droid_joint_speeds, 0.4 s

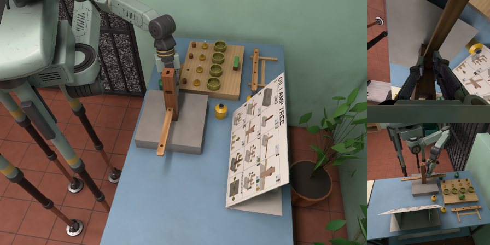R joints -89 103 74 139 59 75 -143, 520 7 169, 2 -31 -95, 100 4 1, 19. Torso joints 618. Base. Camera 454 -759 1033, 8 57 -82, 98 -18 -4

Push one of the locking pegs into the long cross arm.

[0.00, 0.00, 0.02, 0.01, 0.01, -0.01, 0.00, 0.86, 0.000, 0.000, 0.000, 0.000]
